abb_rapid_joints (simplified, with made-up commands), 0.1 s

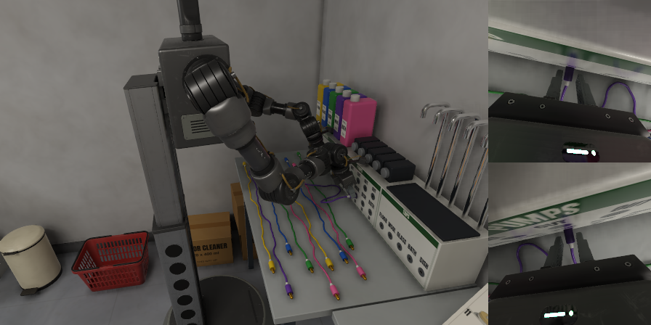R joints 24 -3 -37 74 16 -76 25, 600 -64 64, 42 -3 -91, -7 -100 0, 26. L joints 42 25 -54 76 -52 -52 95, 618 207 68, 42 -3 -91, -7 -100 0, 26. Torso joints 927. Base. Camera 17 -959 745, 15 87 -46, 98 -20 -6
T_ROB_R: MoveAbsJ [24.5,-3.1,-37.3,74.1,16.0,-75.9,25.5], v10, fine, tool0;
T_ROB_R: g_MoveTo 26.2;
T_ROB_L: MoveAbsJ [42.2,24.9,-54.5,75.6,-51.9,-51.7,95.2], v10, fine, tool0;
T_ROB_L: g_MoveTo 26.5;
Set_torso [927.1];
Set_base [0.0,0.0,0.0];

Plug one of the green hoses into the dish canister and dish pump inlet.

T_ROB_R: MoveAbsJ [23.0,-0.5,-39.0,81.7,20.0,-81.2,27.6], v400, fine, tool0;
T_ROB_L: MoveAbsJ [41.4,27.3,-51.0,81.2,-59.4,-54.0,104.5], v300, fine, tool0;
